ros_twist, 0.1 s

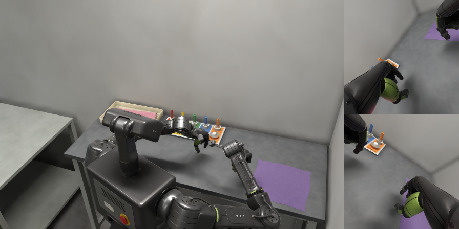R 528 -123 89, 3 1 -100, 99 14 3, 17, tips 15 25 124, 15 69 125, 7 43 74, -10 40 66, -21 39 59. L 528 80 89, 3 -1 -100, -99 14 -3, 17, tips 15 -24 124, 15 -69 125, 7 -44 74, -10 -40 66, -21 -39 59. Base. Camera -476 -681 1172, 60 56 -57, 66 -75 -5

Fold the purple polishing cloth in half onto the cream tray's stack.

right_twist: {linear: {x: 0.000, y: 0.000, z: 0.000}, angular: {x: 0.00, y: 0.00, z: 0.00}}
right_gripper: {position: 0.017}
right_thumb: {thumb_x: 0.000, thumb_y: 0.000, thumb_z: 0.000}
right_index: {index_x: 0.000, index_y: 0.000, index_z: 0.000}
right_middle: {middle_x: 0.000, middle_y: 0.000, middle_z: 0.000}
right_ring: {ring_x: 0.000, ring_y: 0.000, ring_z: 0.000}
right_little: {little_x: 0.000, little_y: 0.000, little_z: 0.000}
left_twist: {linear: {x: 0.000, y: 0.000, z: 0.000}, angular: {x: 0.00, y: 0.00, z: 0.00}}
left_gripper: {position: 0.017}
left_thumb: {thumb_x: 0.000, thumb_y: 0.000, thumb_z: 0.000}
left_index: {index_x: 0.000, index_y: 0.000, index_z: 0.000}
left_middle: {middle_x: 0.000, middle_y: 0.000, middle_z: 0.000}
left_ring: {ring_x: 0.000, ring_y: 0.000, ring_z: 0.000}
left_little: {little_x: 0.000, little_y: 0.000, little_z: 0.000}
cmd_vel: {linear: {x: -0.014, y: -0.214}, angular: {z: -0.19}}
